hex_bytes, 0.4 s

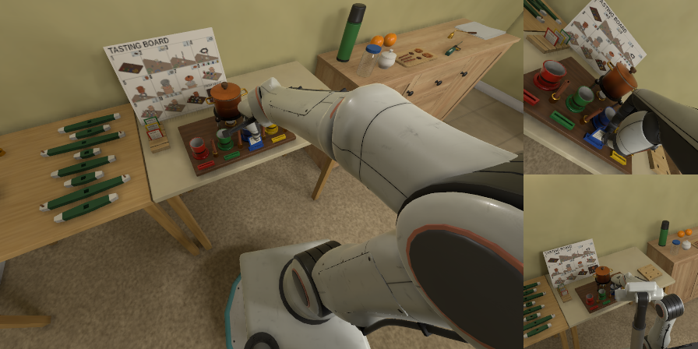R -22 520 541, 12 98 16, -39 -10 91, 0, tips 22 58 177, 24 77 178, 9 64 89, -15 61 79, -31 59 72. Base. Camera 614, 0 82 58, 100 0 0

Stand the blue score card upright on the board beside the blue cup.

80B805820800800800FFF800800800800800800800800800800800800800800800800800800
